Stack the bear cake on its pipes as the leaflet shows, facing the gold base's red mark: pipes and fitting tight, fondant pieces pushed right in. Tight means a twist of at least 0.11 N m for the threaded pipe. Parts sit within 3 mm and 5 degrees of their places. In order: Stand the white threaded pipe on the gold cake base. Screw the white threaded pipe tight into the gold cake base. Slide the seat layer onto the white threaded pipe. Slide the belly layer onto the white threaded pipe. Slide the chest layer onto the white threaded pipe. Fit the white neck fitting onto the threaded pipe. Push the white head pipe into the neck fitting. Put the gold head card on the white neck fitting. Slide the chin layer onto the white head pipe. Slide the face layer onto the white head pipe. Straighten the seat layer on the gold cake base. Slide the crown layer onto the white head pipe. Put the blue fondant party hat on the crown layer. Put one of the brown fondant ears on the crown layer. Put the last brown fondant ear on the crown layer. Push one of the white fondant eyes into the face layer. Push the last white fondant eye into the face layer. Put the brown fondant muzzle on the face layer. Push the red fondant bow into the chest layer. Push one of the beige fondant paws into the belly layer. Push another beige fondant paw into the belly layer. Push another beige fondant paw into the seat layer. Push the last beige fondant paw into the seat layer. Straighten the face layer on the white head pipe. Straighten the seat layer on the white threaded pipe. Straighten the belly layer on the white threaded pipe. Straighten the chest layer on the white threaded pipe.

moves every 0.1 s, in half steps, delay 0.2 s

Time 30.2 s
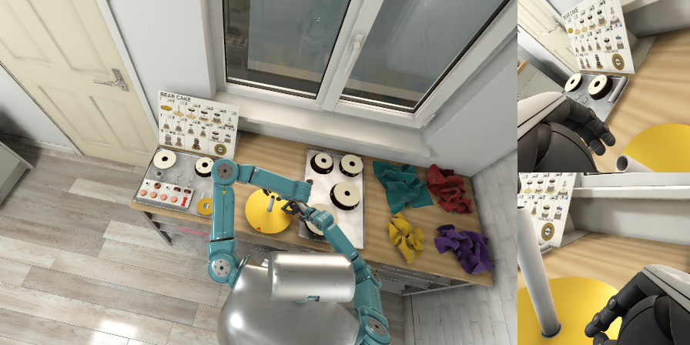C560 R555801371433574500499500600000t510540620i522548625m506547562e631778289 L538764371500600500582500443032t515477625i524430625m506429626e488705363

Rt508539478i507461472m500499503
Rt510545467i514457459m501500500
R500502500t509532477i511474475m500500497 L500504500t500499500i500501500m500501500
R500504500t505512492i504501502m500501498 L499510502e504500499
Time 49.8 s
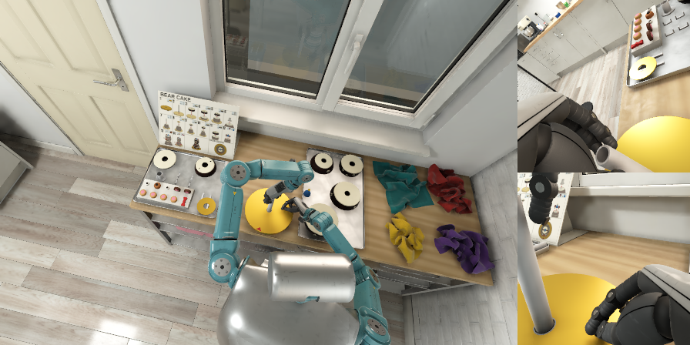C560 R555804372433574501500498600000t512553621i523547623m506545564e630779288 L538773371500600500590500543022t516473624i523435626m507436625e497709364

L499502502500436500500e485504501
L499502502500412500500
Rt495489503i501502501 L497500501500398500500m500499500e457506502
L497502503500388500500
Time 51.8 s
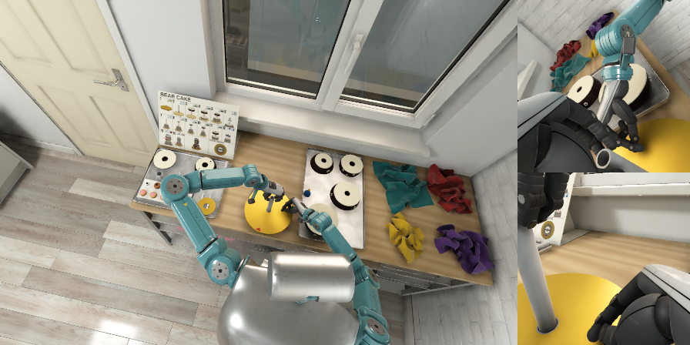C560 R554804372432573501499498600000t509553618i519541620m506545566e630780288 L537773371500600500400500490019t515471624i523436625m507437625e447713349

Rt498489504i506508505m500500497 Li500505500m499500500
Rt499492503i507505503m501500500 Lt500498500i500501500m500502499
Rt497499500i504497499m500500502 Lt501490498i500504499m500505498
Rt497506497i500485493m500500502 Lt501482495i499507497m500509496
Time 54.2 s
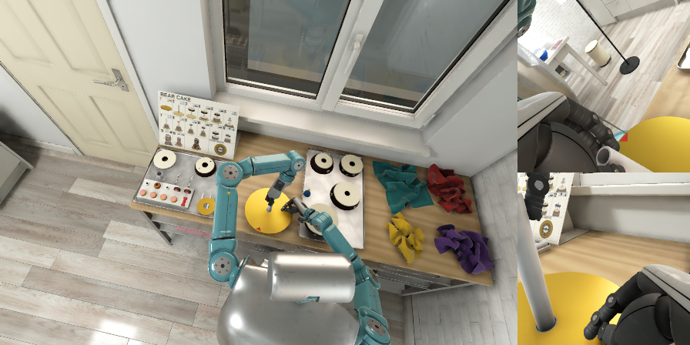C560 R554804372432574501499499600000t511554618i520541621m507545564e630779288 L538773371500600500561500579012t517468624i525441625m505442625e491715365

Rm500499500 L502500501502550501500e513478494
Rt497488505i503506502m500499503 L502500501501524498500
Rt496489504m500498504 L502500501501506498500
Ri500501500m500499504
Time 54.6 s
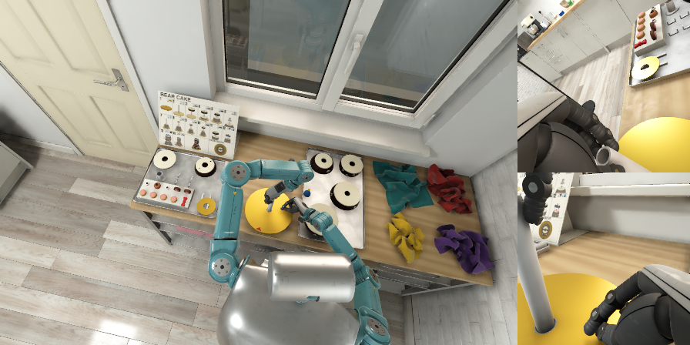C560 R555804372433574501500498600000t512553620i524547624m507545563e630779288 L538773371499600500590501544012t517468624i524440625m505442625e497709364

hold
Rt496490504m500500502 L500500500500500500500t498482494i498512496
hold
Ri499500500m500500502
hold
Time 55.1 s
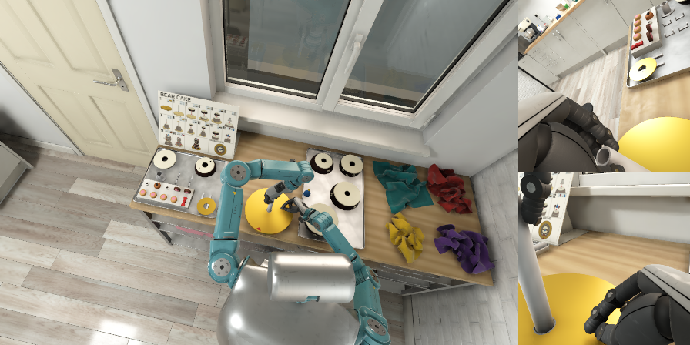C560 R555804372433574501500498600000t512552621i525548624m507544567e630779288 L538773371499600499590501543012t516468624i524440625m505442625e497709364

Lt499488496i498508497m500507497
Rt496491503 Lt500497499i500502499m500502499
Lt500501500i500499500m500499500
Lt500501500i500499500m500499500
L501502503t500502500i500498500m500499500
Lt500503500i500498500m500498500
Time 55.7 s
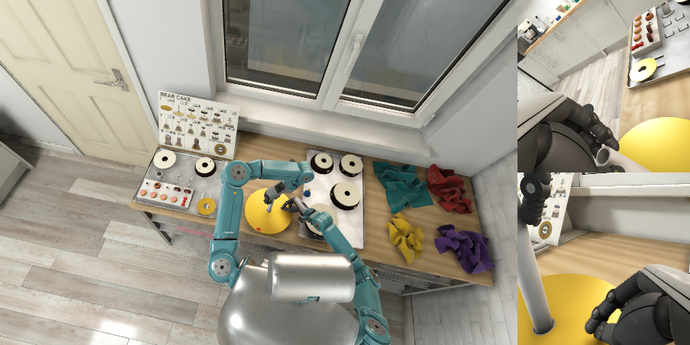C560 R555804372433574501500498600000t512552621i524549624m507544568e630779288 L538773371499600499590501543015t516469624i525439626m505440626e497709364

Lt500503500i499498500m500498499
Lt500501500i499498500m500498499
hold
Ri500500499 Li500499499
Rt495491502 L499500502500492500500t500502500i500496499m500496500
Ri501500500 L501500503501468498500i500497500
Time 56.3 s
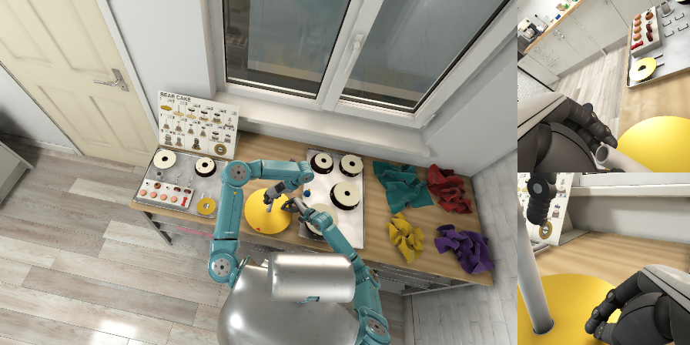C560 R555804372432574501500498600000t513552622i524549624m507544568e630779288 L538773371499600499590501543022t516472624i524435626m505436625e497709364

L501500503501440498500t499503500m501497500
L499500502500416500500e476506502
Rt495495501i501496498 L499502502500400500500m501499500
Rt496502498i501491496m500500499 L499502502500390500500e445504499
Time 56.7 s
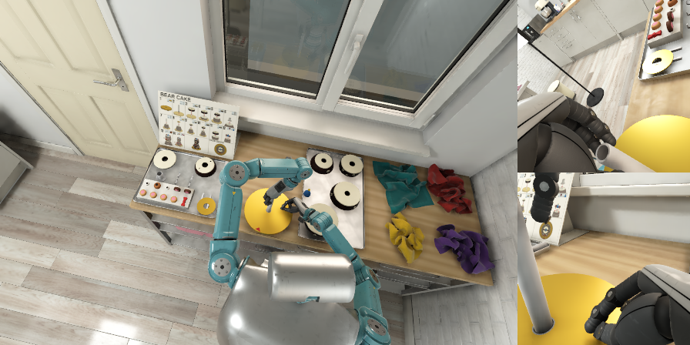C560 R555804372432574501500498600000t513551621i525549623m507544568e630779288 L538773371500600500578500562027t516474624i524431625m505432625e495710364

Rt496507496i499484492m500500498 L497500501500384500500
Ri498487493m500500497 L497500501500382500500e411498487
Rt496505497m500500497 L497500501498382499500
Rt498497501i507499500m500500497 L497500501498384499500
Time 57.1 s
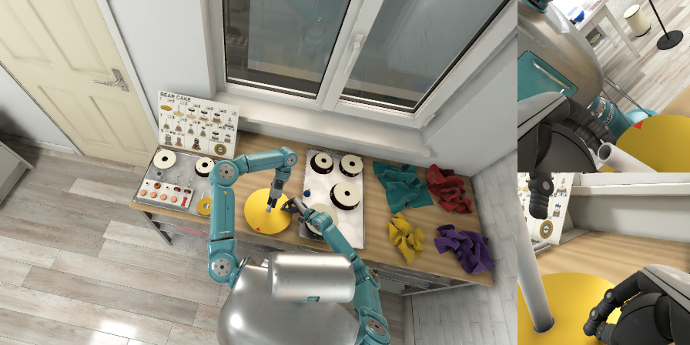C560 R554804372432574501499499600000t512553620i521543621m507544567e630780288 L538773371499600501499499600028t515475624i524432626m506432625e479711363

Rt499490504i507507504m500500497 L499500502500384500500
Rt498490504i506507504m500500498 L499502502500382500500
Rm500500501 L500500500500388500500
Rt495495502i501499500m500499503 L499500497501402498500
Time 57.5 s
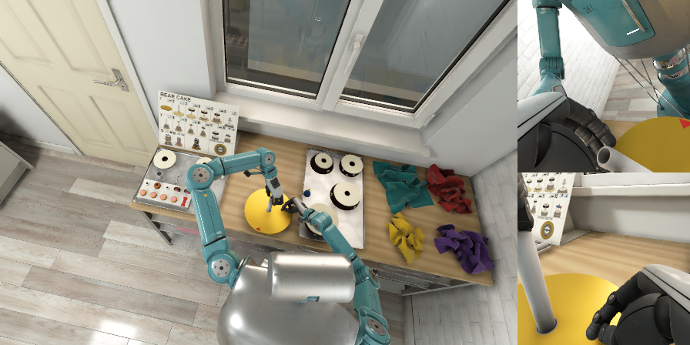C560 R554804372432574501499498600000t512553619i523543621m507545564e630779288 L538773372499600500430499572028t515475624i524432626m506432625e463712359

Rt496502499i501493497 L501500496501420498500t500497500i500503500m500503500e451510470
Rt497507496i499484492m500500501 L501498498499444497500t500496500m500502500
Rt497505497i498487493m500501498 L500500500499464497500t500501500i500501500m500500501e483514490
Rt496497501i504498499m500500497 Lt500497500i500505500m500504500
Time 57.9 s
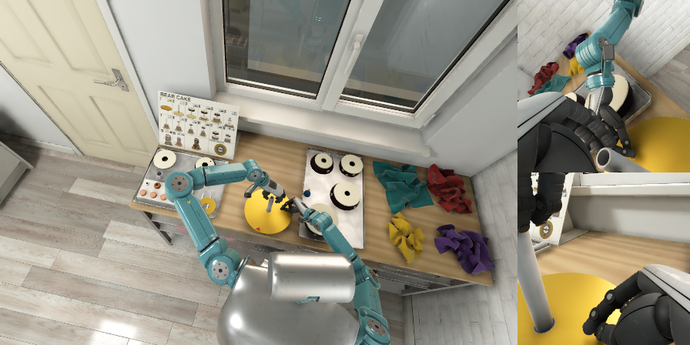C560 R555804372432574501499499600000t513553620i525544622m507544566e630779288 L538773371499600500400499502026t515474624i524433626m506433625e447712349

Rt497489504i506506503m500500497 L501502503t500497500i500506500m500505500
Ri506507504m500500499 Lm500506500
Rm500500502 Lt500499501i500506500m500505500
Rt495495502i501499500m500499504 Lt500501500i500506500m500505500
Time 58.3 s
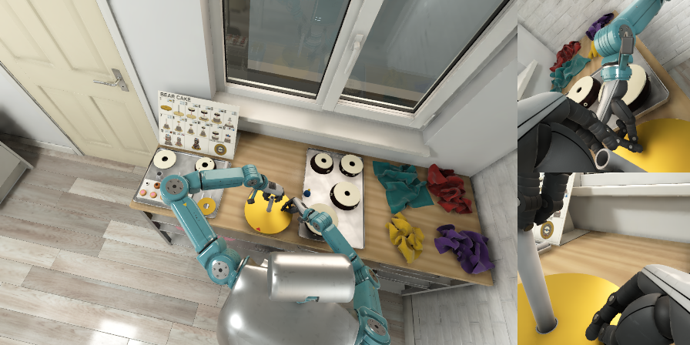C560 R554804372432574501499498600000t512553619i523543622m507545563e630779288 L538773371500600499400500491020t515471624i524437626m506436625e446714349

Rt496502499i500492496m500499503 Li500506500m500501500
Rt497507496i499484491m500499500 L499502502499498502500t500493499i499503499m500503499
Ri499486493m500501498 L499502502t501484496i499505497m500506497
Rt496501499i503497499m500500497 L499502502500500500500t502480494i498507496m499508496
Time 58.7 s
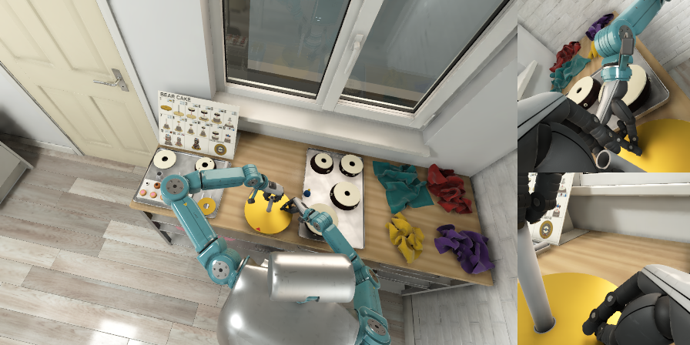C560 R555804372432574501499499600000t513553619i524544623m506544566e630780288 L538773371500600499400500491016t515473625i524443626m506440626e446713349

Rt498493503i507502502m500500497 L499502502500508500500t501485495i498507497
Rt498489505i506507503m500500498 L499500502500526500500
Rm500500501 L499500502500546500500
Rt495490504m500500503 L501500503500560500500t500486496
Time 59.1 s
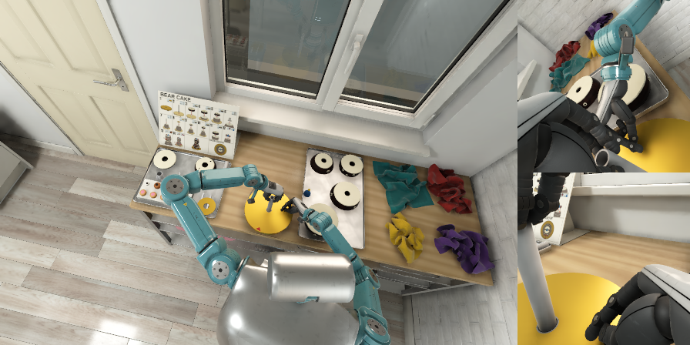C560 R554804372432574501499498600000t512554618i523542622m506545564e630780288 L538773371500600499400500492012t516469624i524443625m506440626e447714349

Rt496498500i502494497m500499504 L501500503500568500500t500484495i499509497m500509496
Rt497505497i499484492m500500502 L501502504500578500500t500482494i498510497m500510496e552504533
Rt497506496m500500499 L502502505500586500500t500480493i498510496m500510495
Rt497504498m500501497 L503500503500592500500
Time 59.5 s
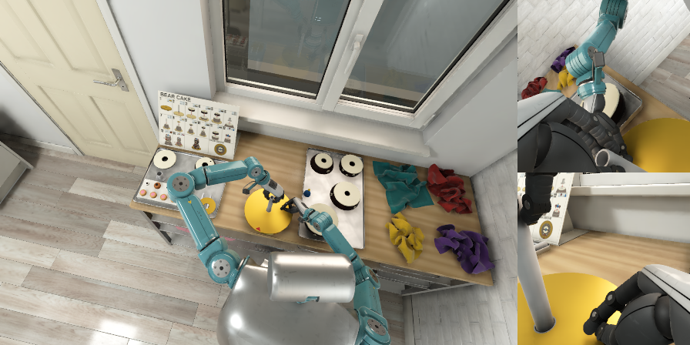C560 R555804372433574501500498600000t513553619i526546624m506544565e630779288 L537773371499600499405500533013t516469624i524443625m506440625e452716353

Rt498497502i508499499 L503500503500598500500e585502537
Rt499489505i507507502m500500497 L503502503499600502500t499480493
Rt498489505i506507502m500500499 L503500503501600503500
Ri502506502m500499502 L504500501502600501500e586498520
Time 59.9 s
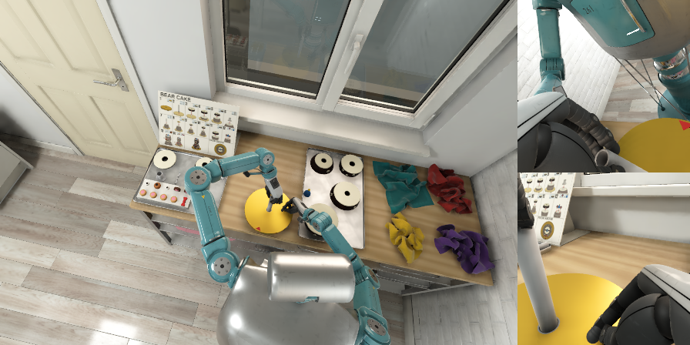C560 R554804372432574501499498600000t509553618i519541621m506545564e630779288 L537773371500600499446500584012t517469624i524443625m506441625e466717361

Rt496494503i501499500m500499504 L506500502500598500500
Rt497502500i500492497 L506500502500598500500e572492507
Rt498506497i499484492m500500501 L506500500502600501500e563484501
Rt497501499i500494497m500500497 L504500499502598501500e556468497
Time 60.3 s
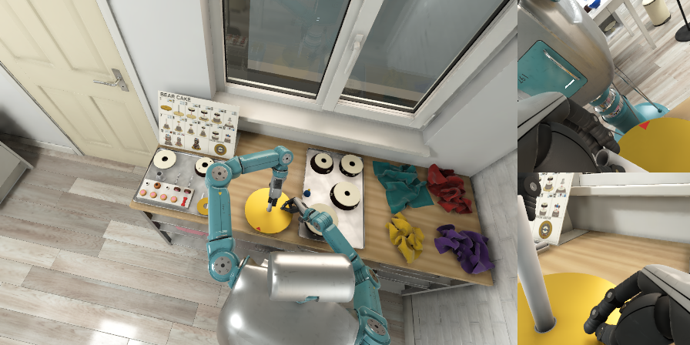C560 R555804372433574501500498600000t512553620i525547623m506545565e630780288 L537773372500600499516501599012t517469624i524443625m506441625e484717365

Rt496492503i503502501m500500497 L504500499502590501500e545458493
Rt497488505i505507503m500500497 L505500498500576500500
Ri502507503m500500501 L505500498500556500500t498481494e515482495
Rm500499503 L504500499500530500500
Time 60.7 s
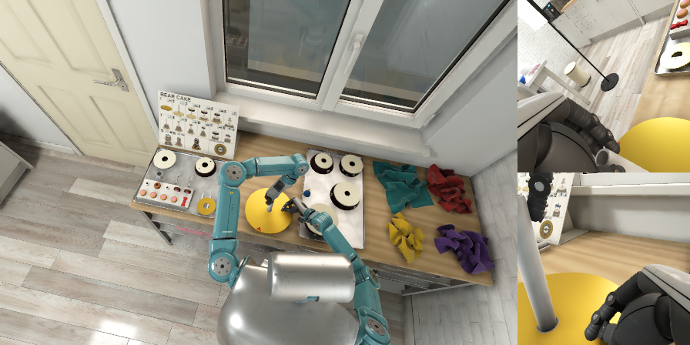C560 R555804372433574501500499600000t512555619i523542621m506545564e630780288 L538773372500600500576500565012t517469624i524443625m506440625e495711365

Rt496490504m500499504
Ri499500500
hold
Rm500500502 L499500502500500500500
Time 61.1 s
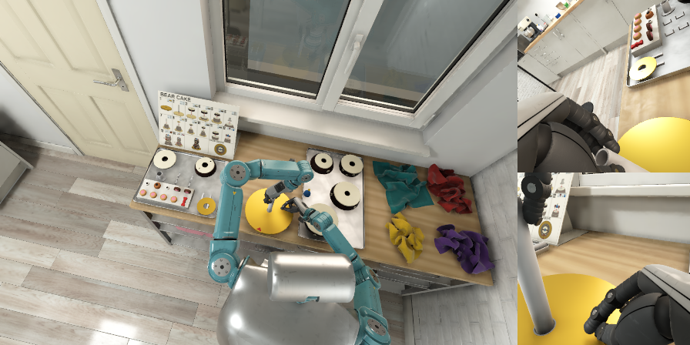C560 R555804372433574501500498600000t512552621i525548624m506544566e630779288 L538773372500600499590501543012t516468624i524442625m506440625e497709364

Rt497491503
hold
hold
L499500502500500500500
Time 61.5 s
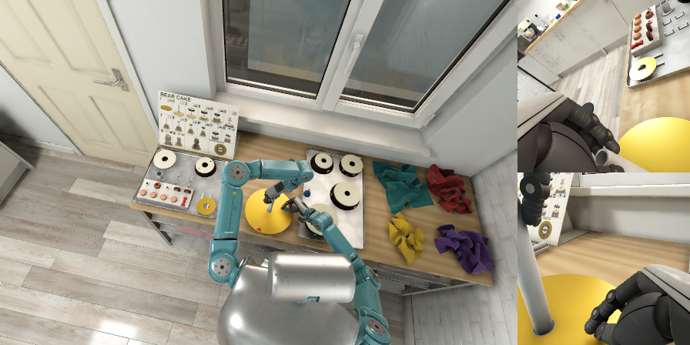C560 R555804372433574501500498600000t512552621i524548624m506544567e630779288 L538773371500600499590501543012t515468624i524443625m506439625e497710364

hold
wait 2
Lt499484495i498508497m500510496
Lt499493498i499503499m500504498
Lt500501500i500499500m499500500
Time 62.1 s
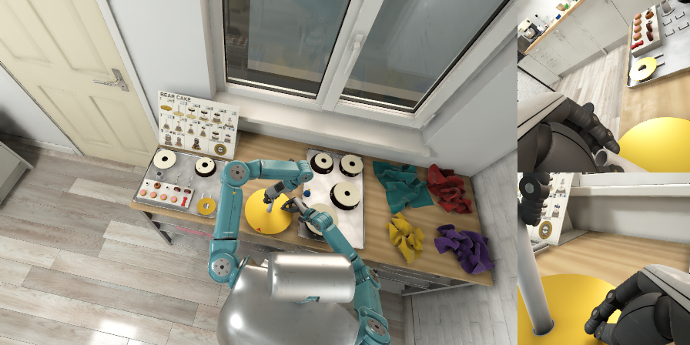C560 R555804372433574501500498600000t513552621i524548624m506544567e630779288 L538773371500600498590501543012t515468624i524443625m506439625e496710364

Lm500499500
Rt496497501i501495498 Lt500502500i500499500m500499500
Rt497504498i498485493 Lt500502500i500499500m500498500
Rt497506496i499485492m500500497 Lt500504500i500497500m500497500
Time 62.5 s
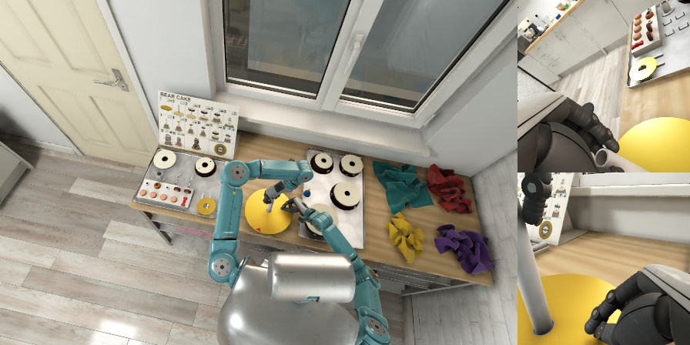C560 R555804372433574501500498600000t513552621i524548624m506544568e630779288 L538773371500600499590501543016t515469624i524440626m506437626e496710364

Rt496498500i503496498 Lt500502500i500497499m500497499
Rt499490503i507505502m500500497 Lm500499499
L502502501i500497500
Rm500499500 L500502500500498500500t500501500i500496500m500499500
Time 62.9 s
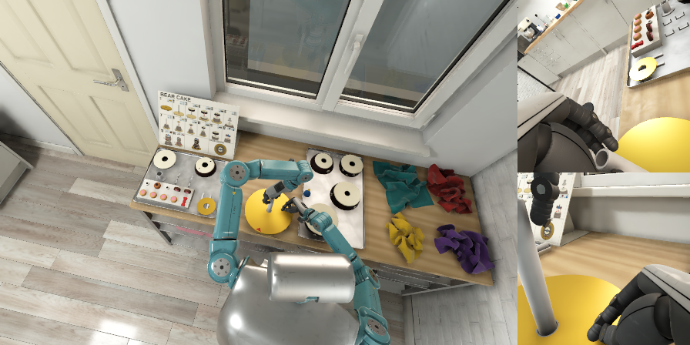C560 R554804372432574501499498600000t510553620i521544622m506545566e630779288 L538773371500600499590501543022t515472624i524437625m506434625e496709364

Rt496496501i502497499m500499502 L500500500503478499500t500502500i500495500m500498500
Rt496503498i501492497 L502500501503452499500i500497500
Rt497507496i499485493m501500500 L503500503502426501500e482510502
Rm500501498 L501502503499406502500m500499500e472504501
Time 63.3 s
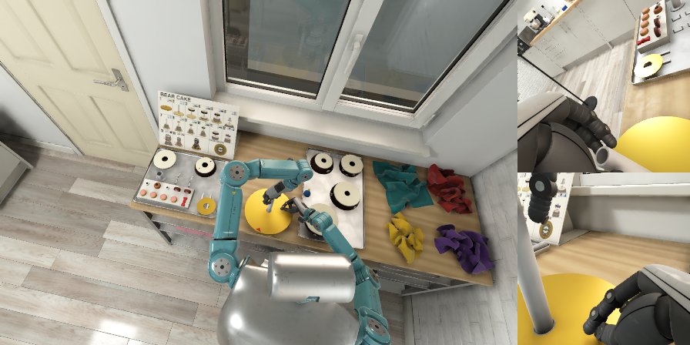C560 R555804372433574501500498600000t513552620i525546623m506544565e630779288 L538773371500600500585500553026t515473624i524433625m506433625e496710364

Rt496500500i503497499m500500497 L499502502500392500500
Rt497493503i507503502m500500497 L499500504500386500500e431506497
Rt498490504i506506503m500500498 L497500501498384499500
Ri502506503m500500501 L497500501498382499500e404500483
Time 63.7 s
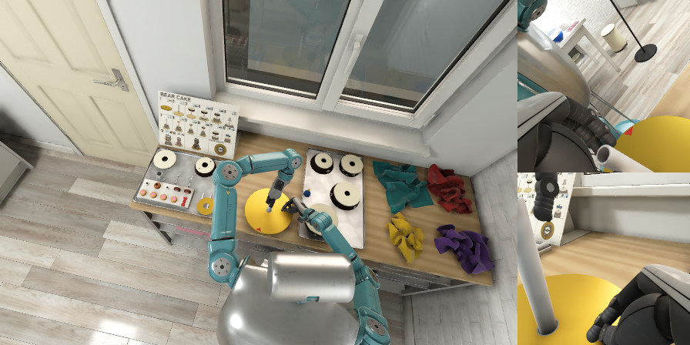C560 R554804372432574501499498600000t511553619i521542622m506545564e630780288 L538773372500600501529499596027t515474624i524432625m506432625e490711365

Rt496492503i501503501m500499503 L497502501500382500500
Rt496499500i502494497m500499504 L497500501500384500500
Rt497506496i499484491m500500502 L498500499500384500500
Rt497507496m500501499 L498500499500384500500
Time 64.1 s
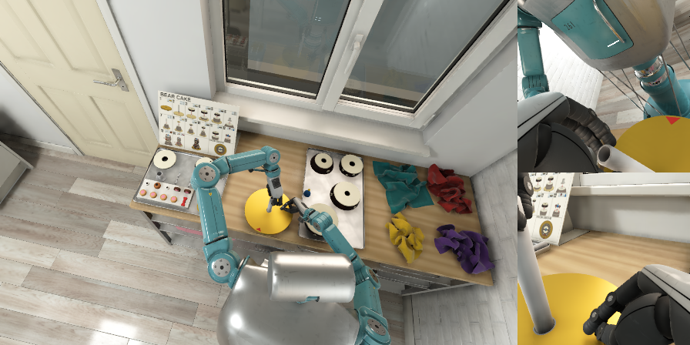C560 R555804372432574501499498600000t513552620i525546624m506544565e630779288 L538773372499600500445499584027t515474624i524432625m506432625e471712361

Rt497504498i501489494m500501497 L501500498501396498500
Rt498497502i508499501 L501500498501412498500t500499500m500501500
Rt498490505i506507504m500500497 L503500499499434497500t500498500e464506476
Rm500499500 L502500501499456497500t501492498i499503499m500503499
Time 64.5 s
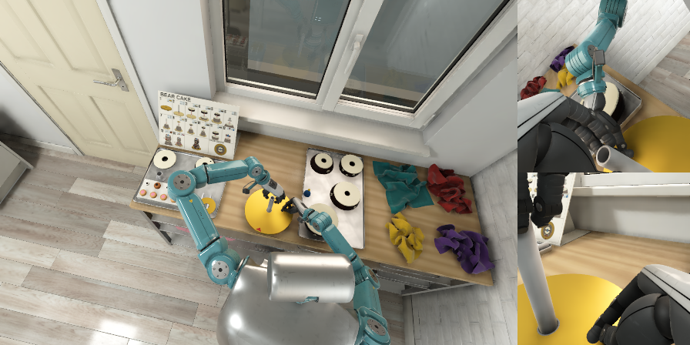C560 R554804372432574501499498600000t509553618i519541621m506545564e630779288 L537773371499600500402499519027t515474624i524432625m506432625e452712352

Rm500499502 L500500500498476499500t500497500i500503500m500503500
Rt496496501i501497499m500499504 Lt500497501i500503501m500504501
Rt496493502i501500499m500500501 Lt500504501i500502501m500503501
Rt496491503i500502500m500500501 L499502502i500504500m500505500
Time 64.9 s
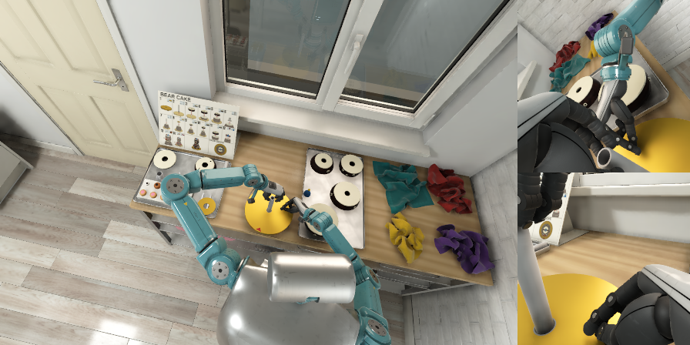C560 R555804372432574501500498600000t512552620i524546624m506545564e630779288 L538773371500600499400500490021t515470624i524434625m506435625e447712349

Rt495492502i500502500m500500502 Li500506500m500506500
Rt496499500i501494498 Lm500505500
Rt497506496i499484492m500500501 Li500505500m500501500
Rt497507497i499486493m500500498 Lt500496499i500502499m500502499
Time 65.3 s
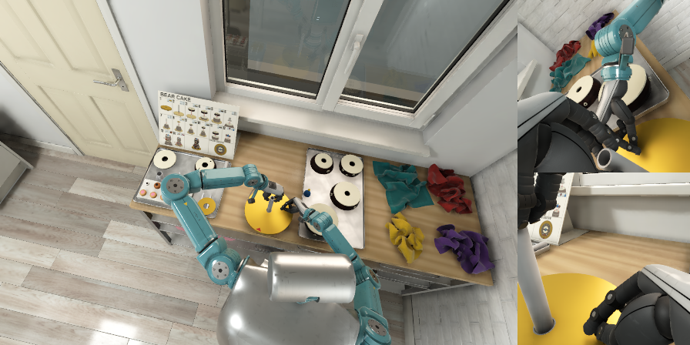C560 R555804372432574501500499600000t513552620i525546623m506544566e630779288 L538773371500600499400500490019t515474624i524439626m506440626e447712349

Rm500500497 Lt501489497i499505498m500505497
Rt498501500i506497499m500500497 Lt501482495i498508497m500509496
Rt498494502i507503502m500500497 Lt502481494i498510496m499511495
Rt498491503i506506503 Li498510496
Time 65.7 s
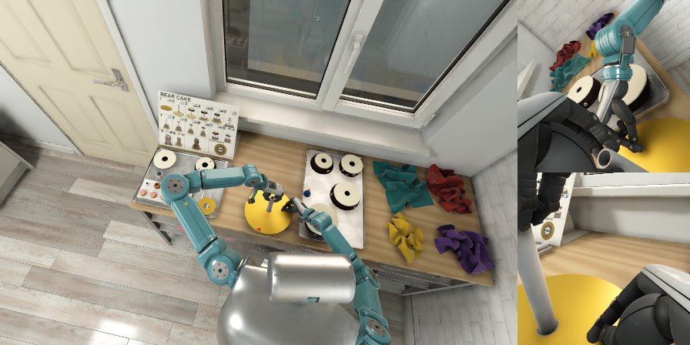C560 R554804372432573501499498600000t509553619i518541621m506545565e629779288 L538773371500600499400500490014t515470623i524440625m506441625e447712349

Rt496490503m500500501 L499502502500518500500i498510496
Rt496496502i502499500m500499503 L499500502500540500500
Rt496503498i500493497 L499500502500556500500
Rt497507496i499485492m500500501 L501502503500564500500
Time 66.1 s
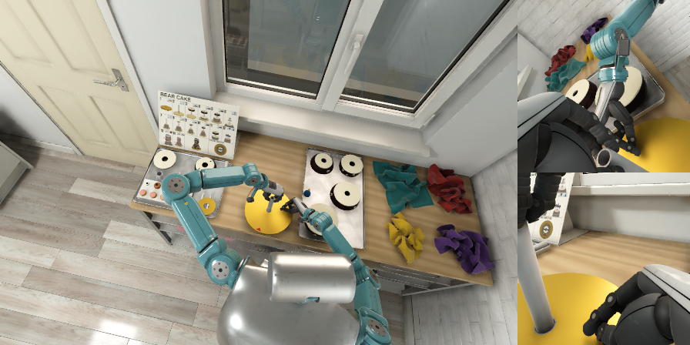C560 R555804372432574501500498600000t513552619i525546624m506545564e630779288 L538773371500600499400500500012t516469623i524441625m505442625e447712349

Rm500501499 L501502504500574500500
Rt496504498i501489494m500501498 L501502504500582500500t500482495
Rt498496503i508499500m500500497 L501502504502590501500e568506537
Rt498489506i506508503m500501497 L501502503502596501500
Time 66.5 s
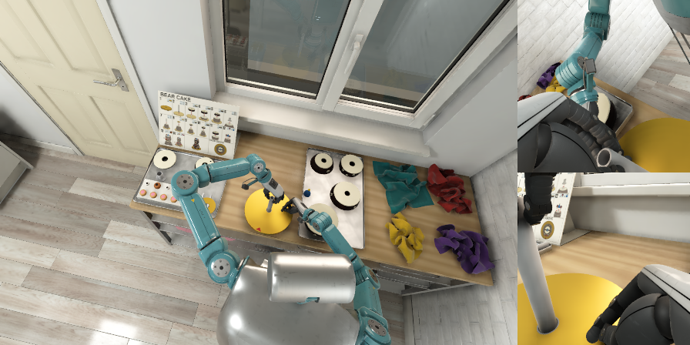C560 R554804372432573501499498600000t509554618i519540621m506545565e629779288 L538773371500600499412500548012t517468623i524441625m505442625e454715354

Ri506507502m500499500 L501502503500598500500e584500532
Rm500499503 L501502503500598500500t499483494
Rm500498504 L503502503502594501500
Rm500499504 L503502503502588501500e576494514
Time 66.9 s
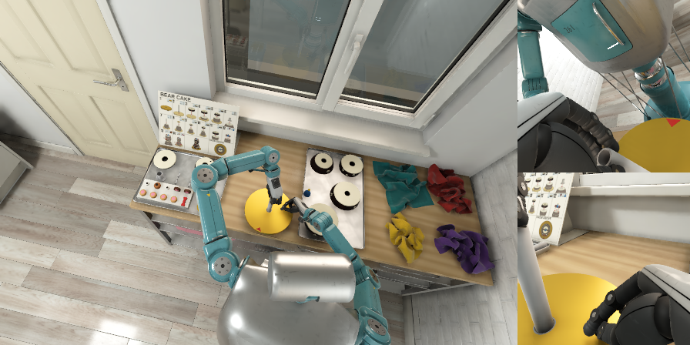C560 R555804372433574501500498600000t512553620i524546623m506545563e630779288 L538773371500600499464501593012t517468624i524441625m505442625e469717362

Rt496490504i500501500 L503502503502570501500
L503500503502550501500
Rm500500502 L503500503502528501500
Lt497483494i498511496
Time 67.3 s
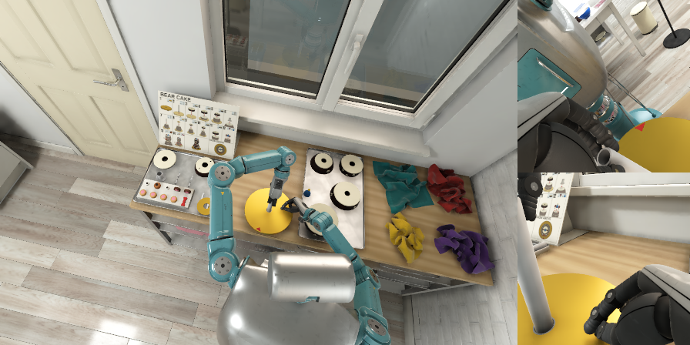C560 R555804372433574501500498600000t513553621i525548623m506544566e630779288 L538773371499600499521501598012t517468624i524440625m505442625e484716365

hold
hold
L499500502500500500500
hold
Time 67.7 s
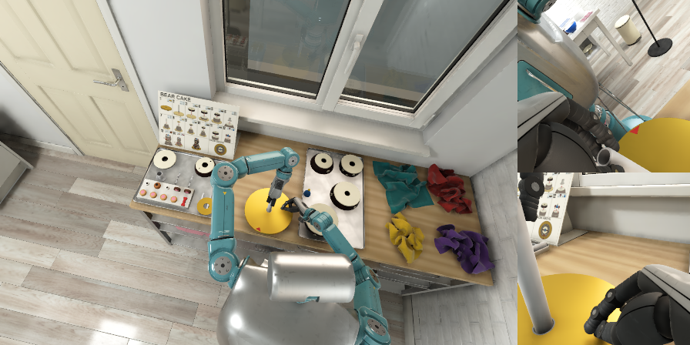C560 R555804372433574501500498600000t513553621i525548623m506544567e630779288 L538773371499600499529501596012t516468624i524441625m505442625e487716365

hold
L502500501
L499500502500500500500
hold
hold
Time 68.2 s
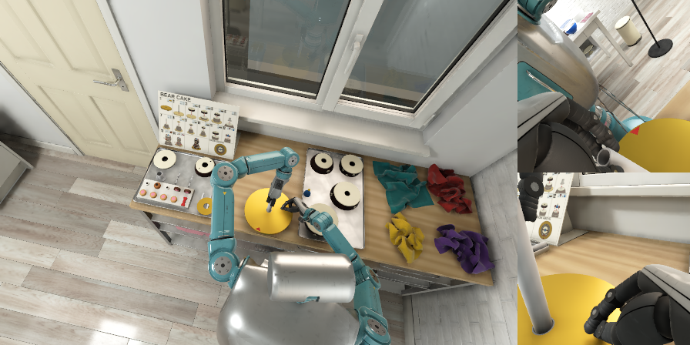C560 R555804372433574501500498600000t513552622i525548623m506544567e630779288 L537773371499600499529502596012t515468624i524441625m505442625e487716365

hold
Lt499486495i498508497m500508496
Lt499495499i499503499m500503499
Lt500501500i500499500m500499500
Lt500501500i500499500m500499500
Lt500502500i500499500m500499500
L502502501t500502500i500498500m500498500
Lt500503500m500497500
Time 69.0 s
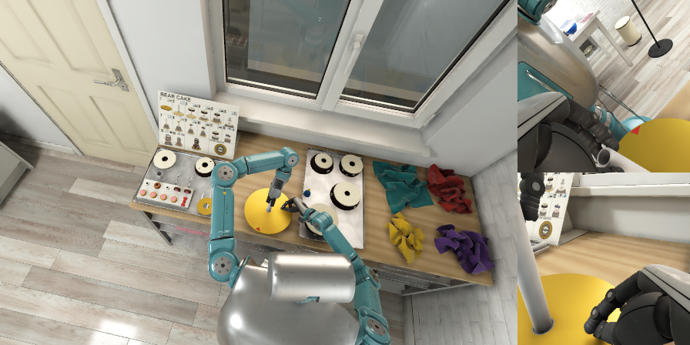C560 R555804372433574501500498600000t513552622i525548623m506544567e630779288 L537773371499600498529502596016t515470624i525438625m505439626e487716365

Lt500502500i500498500
Lt500499500m500499500
Lt500499500
L499500502500496500500t500501500i500498500m500497500
L501500503503476499500t500503501i499496500m501495500
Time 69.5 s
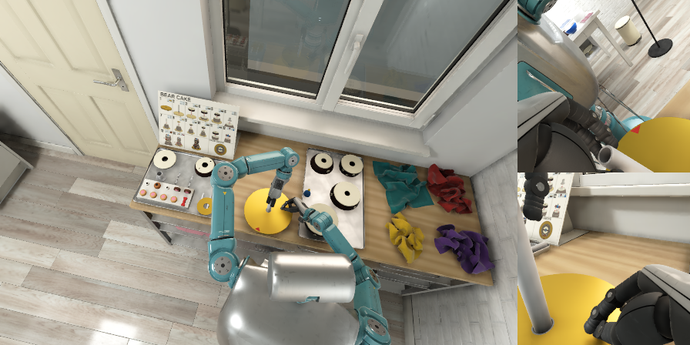C560 R555804372432574501500498600000t513552622i525548623m506544567e630779288 L538773371499600499529502596020t515471624i525436626m505436626e487716365

L503502503503450499500
L501502503502422501500e444498491
L499502502500404500500t500501500
L497500501500392500500
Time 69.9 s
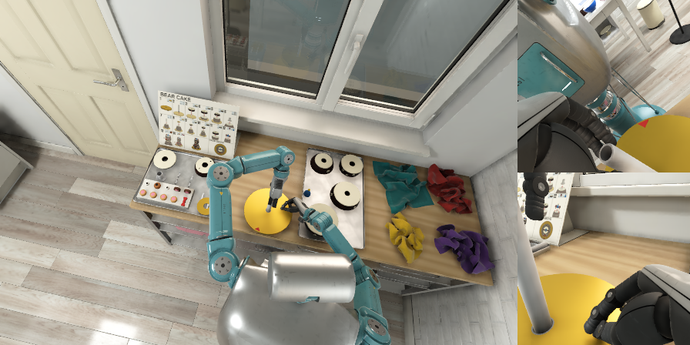C560 R555804372432574501500498600000t514552622i525548623m506544567e630779288 L538773371499600500504500600027t515474625i524432626m506432626e483717365

Rt494491502 L497500501498386499500e400496466
L497500501501384498500
L498500499501386498500t500498500i500502500m500503500
L501498498499402497500t501494499i500503499m500503499e428490457
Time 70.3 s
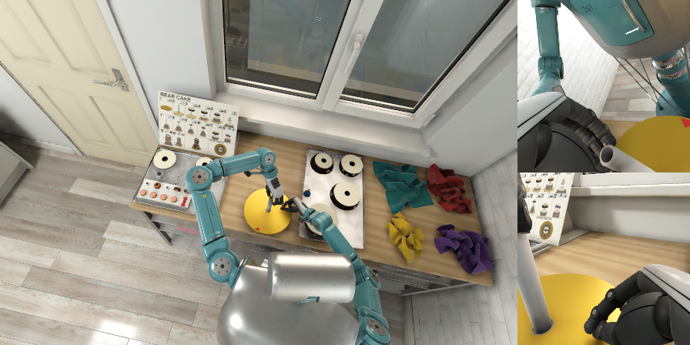C560 R555804372432574501499498600000t514552622i525548623m506544567e630779288 L538773372499600500431499572028t515475625i524432626m506432626e465716360

Rt494493501i501498499 L501498498499424497500t500498500i500502500
Rt495501498i502492497 L502500501499456497500t500498500i500505500m500506500
Rt496508495i500484492m500500499 Lt501500500m500505500
Rm500500497 Lt500499500i500505500m500505500
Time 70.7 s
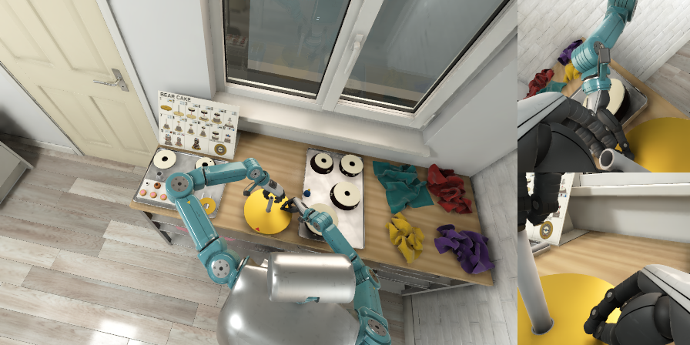C560 R554804372432574501499499600000t514552621i525546622m506544568e630779288 L538773371500600499401500513023t515473625i524435625m506435625e449714351

L500500500500500500500i500505500m500505500
Rt498500500i507498500m501500497 Li500505500m500505500
Rt498493503i507505503m501500497 Li500505500m500505500
Rt498490504i506507504 Li500504500m500500499
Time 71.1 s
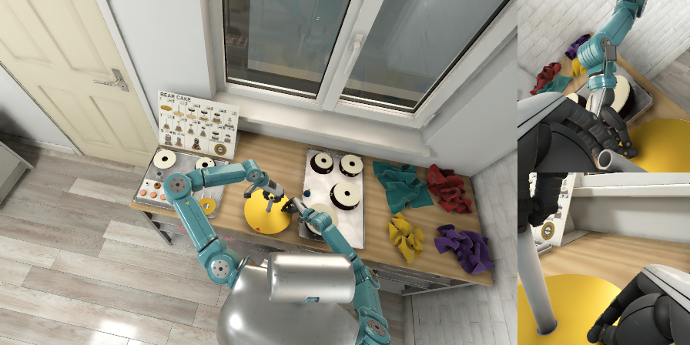C560 R554803372432573501499498600000t509553619i519541620m506545566e629779288 L537773371500600499401501512017t515473625i524440626m506441626e448715351

Rt496490503m500499500 Lt501490498i499503499m500503498
Rm500499502 Lt502482495i499506497m500506496
Rt495497500i501496498m500499504 Lt502482495m500507497
Rt496504497i498485492m500500502 L501500503500504500500t501485495
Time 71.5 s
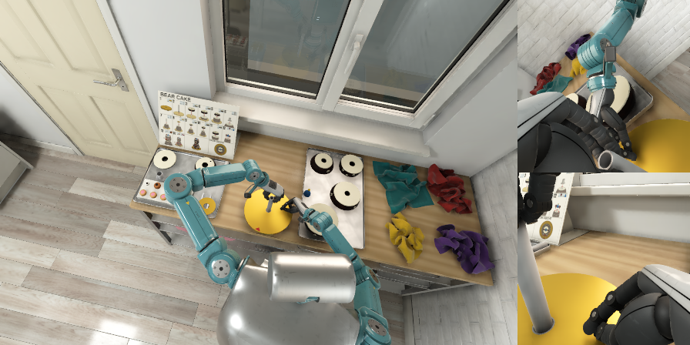C560 R555804372432574501500498600000t513552620i525547624m507544564e630779288 L538773371500600499401500512014t515472625i524443626m506442625e449715351

Rt496508496i499485492m500501499 L501500503500508500500
Rt496507497i502486493 L501500503500508500500t501486496i498507497
Rt499500500i507497500m500500497
Rt499493503i508504503m500500497
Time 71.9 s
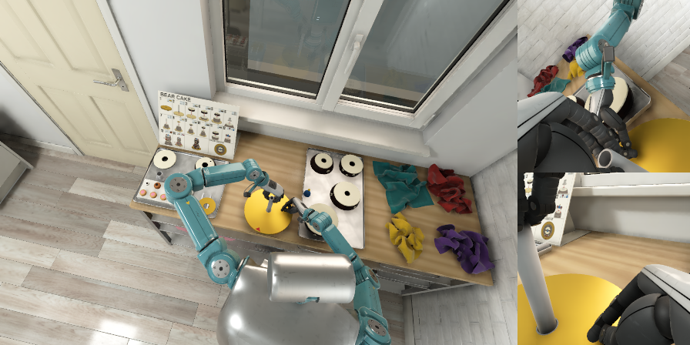C560 R554804372432573501499498600000t509553619i518541621m507545565e629779288 L538773371500600499401501516013t515470624i525442625m507442625e449715351

Rt498491504i506505503
Rt496492503m500500502
Rt496496501i501498499m500499504
Rt496499500i501495498
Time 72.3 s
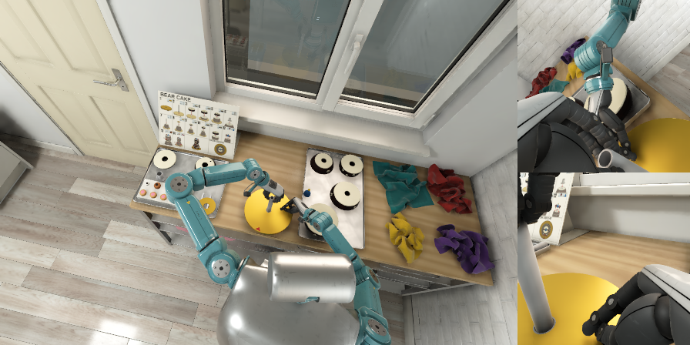C560 R555804372432574501500498600000t512552620i525546624m507545563e630779288 L538773371500600499401500517013t516470624i524442625m507443625e449715351

Rt496500499i501495498 L499500502
Rt496502499i501495498
Rt496502499m500500499
Rt496503499
Rt496501500i502496498
Rt496498501i502498498m500501498
Rt495494503i501501500m500500497 L499500502500508500500
